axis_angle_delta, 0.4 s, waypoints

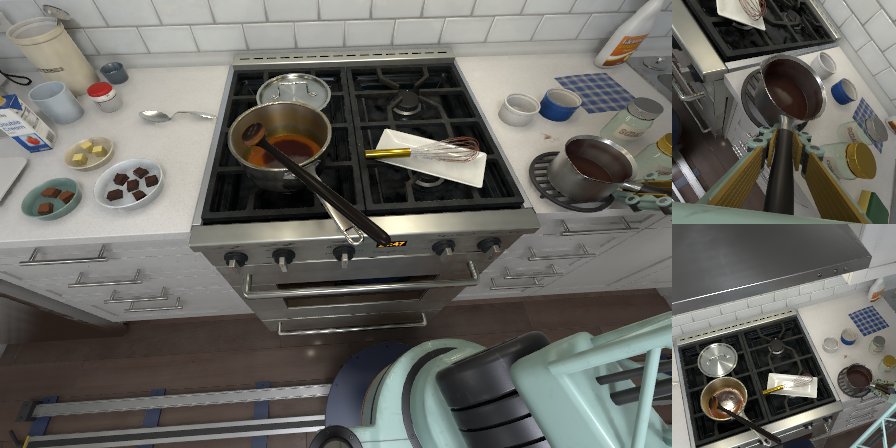R 386 -429 52, 64 14 -75, 62 -67 41, 20. Camera 49 206 524, 53 -3 -84, -6 -100 0

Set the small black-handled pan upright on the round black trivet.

position: 0.0 0.0 -0.2; rotation: -0.78 -0.63 -0.08 0.7; gripper: 4.8
